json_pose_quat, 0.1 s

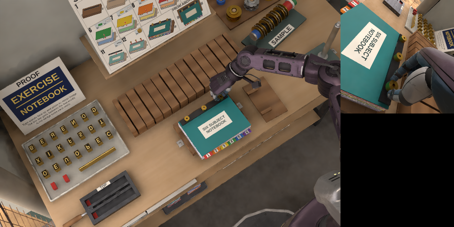R 561 -165 88, 0 2 -100, 30 95 2, 5, tips 9 26 104, 16 49 105, 6 38 58, -8 35 52, -18 34 47. Base. Camera 140 264 1413, 34 -18 -92, -64 -76 -9
{"arm": {"position": [0.561, -0.165, 0.088], "rotation": [0.002, -0.152, -0.988, -0.009], "gripper": 0.005, "thumb": [0.009, 0.026, 0.104], "index": [0.016, 0.049, 0.105], "middle": [0.006, 0.038, 0.058], "ring": [-0.008, 0.035, 0.052], "little": [-0.018, 0.034, 0.047]}, "base": [0.000, 0.000, 0.000]}

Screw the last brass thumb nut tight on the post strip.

{"arm": {"position": [0.561, -0.166, 0.088], "gripper": 0.000, "thumb": [0.017, 0.040, 0.099], "index": [0.016, 0.036, 0.100], "ring": [-0.008, 0.035, 0.053]}}
